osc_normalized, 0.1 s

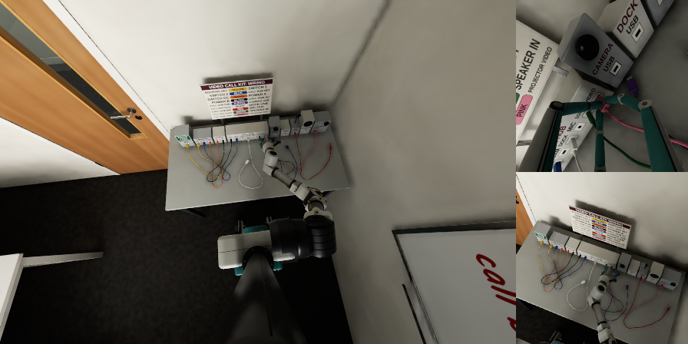R 736 -156 47, 83 -1 -56, -56 -2 -83, 9, tips 0 -5 195, 14 3 199, -14 3 198. Base. Camera 32 -14 1202, 36 -4 -93, -13 -99 0

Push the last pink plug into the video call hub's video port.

[0.008, 0.001, 0.001, 0.000, 0.000, 0.000, 0.93, 0.000, 0.000, 0.000, 0.000, 0.000, 0.000, 0.000, 0.000, 0.000, 0.000, 0.000, 0.000]
